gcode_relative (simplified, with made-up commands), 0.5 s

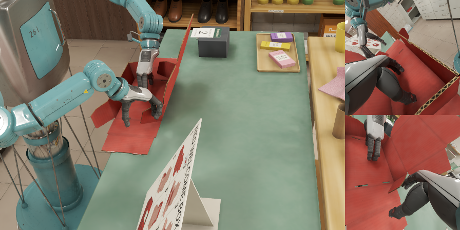R 491 -180 924, -3 0 -100, 79 61 -2, 73, tips 15 2 125, 21 90 126, 4 91 125. L 451 37 877, 6 -1 -100, -1 100 -1, 72, tips 16 -2 124, 21 -88 126, 4 -90 125. Base. Camera 836 -1095 1690, -21 76 -62, 98 20 -7

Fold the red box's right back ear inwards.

T1 G91 G1 X2.5 Y61.2 Z-11.5 A10.5 B11.6 C20.8 S73.5
T2 G91 G1 X0.0 Y0.0 Z0.0 A0.0 B0.0 C0.0 S69.9
T2 M100 (thumb) -0.1 1.2 -0.6
T2 M100 (index) -0.1 -2.0 -0.1
T2 M100 (middle) 0.0 -0.1 -1.0
